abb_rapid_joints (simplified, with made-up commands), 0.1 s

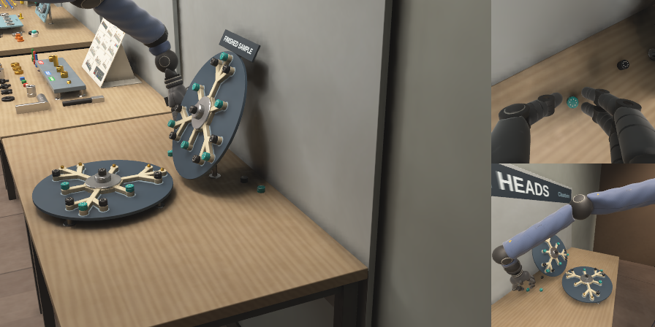R joints 81 12 -129 39 -68 6 -82, 985 -358 36, -1 -38 -93, -89 -41 17, 33, tips 0 -30 177, 15 24 178, -15 26 179. Torso joints 898. Base. Camera -594 -1781 822, 73 56 -39, 60 -80 -2
MoveAbsJ [81.4,11.8,-129.4,38.9,-68.5,6.5,-82.3], v10, fine, tool0;
g_MoveTo 32.9;
Set_thumb [0.0,-30.5,176.8];
Set_index [15.2,24.0,177.8];
Set_middle [-15.2,25.8,178.6];
Set_torso [897.7];
Set_base [0.0,0.0,0.0];

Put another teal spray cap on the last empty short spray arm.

MoveAbsJ [83.5,15.5,-125.0,42.0,-69.6,8.3,-78.2], v200, fine, tool0;
g_MoveTo 31.2;
Set_thumb [0.0,-27.5,176.8];
Set_index [15.2,25.4,177.7];
Set_middle [-15.2,26.8,178.6];
Set_base [0.0,-0.1,0.0];
